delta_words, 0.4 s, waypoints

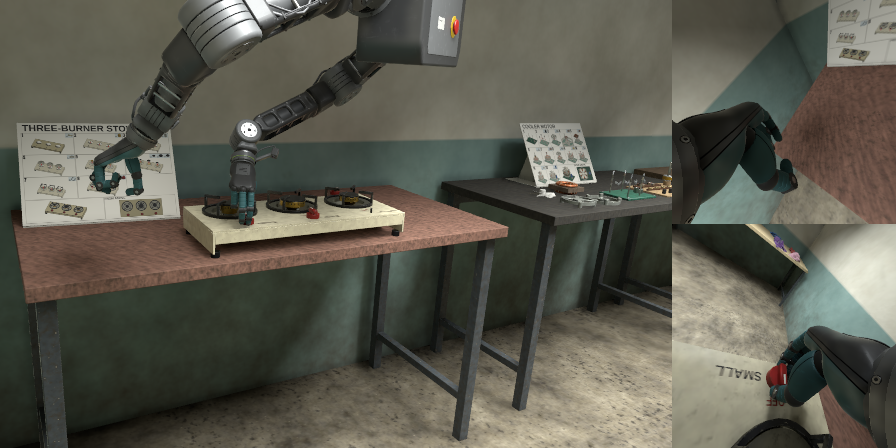R -206 398 1411, -3 100 -6, 12 -5 -99, 26, tips 18 24 124, 24 67 125, 7 64 125, -10 43 55. L -453 313 1218, 0 100 1, 100 0 -4, 18, tips 17 -24 106, 17 -71 107, 6 -43 74, -10 -40 66. Base. Camera 490, 2 27 96, 100 -6 0

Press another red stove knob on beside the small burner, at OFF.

R right 1 down 12 ccw 1 close 15t502535486i498481494m499486493r500500500 L right 1 open 1t500500500i500500500m500500499r500500500 B500500500
